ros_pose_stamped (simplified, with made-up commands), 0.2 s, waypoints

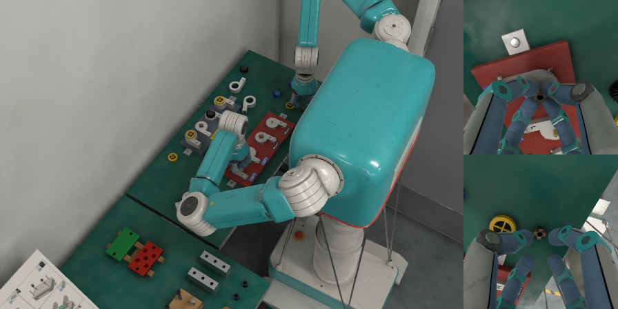R 268 -224 845, -1 1 -100, -89 46 1, 26, tips 0 -20 123, 20 0 123, 0 19 123, -19 0 123. L 344 94 837, 0 0 -100, 91 41 0, 10, tips 0 11 123, 12 0 122, 0 -12 122, -12 0 122. Base. Camera -232 948 2415, 32 -46 -83, -86 -50 -6
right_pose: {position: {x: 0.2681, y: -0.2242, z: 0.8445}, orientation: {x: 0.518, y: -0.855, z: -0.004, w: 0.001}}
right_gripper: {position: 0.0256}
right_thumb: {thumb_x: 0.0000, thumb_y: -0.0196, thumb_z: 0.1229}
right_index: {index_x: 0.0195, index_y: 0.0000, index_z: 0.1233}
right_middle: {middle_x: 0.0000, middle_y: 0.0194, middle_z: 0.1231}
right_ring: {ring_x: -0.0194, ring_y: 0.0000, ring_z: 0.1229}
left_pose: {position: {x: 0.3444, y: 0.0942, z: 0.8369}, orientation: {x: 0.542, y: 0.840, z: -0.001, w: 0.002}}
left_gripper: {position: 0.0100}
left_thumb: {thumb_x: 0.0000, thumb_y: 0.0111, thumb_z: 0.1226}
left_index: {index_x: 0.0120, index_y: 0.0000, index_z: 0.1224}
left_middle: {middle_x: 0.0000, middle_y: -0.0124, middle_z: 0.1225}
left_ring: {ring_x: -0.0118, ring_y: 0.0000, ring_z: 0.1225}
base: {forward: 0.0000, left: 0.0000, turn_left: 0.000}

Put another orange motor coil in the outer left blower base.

right_gripper: {position: 0.0257}
right_thumb: {thumb_x: 0.0000, thumb_y: -0.0192, thumb_z: 0.1237}
right_index: {index_x: 0.0194, index_y: 0.0000, index_z: 0.1234}
right_middle: {middle_x: 0.0000, middle_y: 0.0196, middle_z: 0.1228}
right_ring: {ring_x: -0.0192, ring_y: 0.0000, ring_z: 0.1228}
left_pose: {position: {x: 0.3451, y: 0.0942, z: 0.8356}, orientation: {x: 0.542, y: 0.840, z: -0.002, w: 0.002}}
left_gripper: {position: 0.0000}
left_thumb: {thumb_x: 0.0000, thumb_y: 0.0101, thumb_z: 0.1226}
left_index: {index_x: 0.0110, index_y: 0.0000, index_z: 0.1223}
left_middle: {middle_x: 0.0000, middle_y: -0.0114, middle_z: 0.1225}
left_ring: {ring_x: -0.0108, ring_y: 0.0000, ring_z: 0.1225}
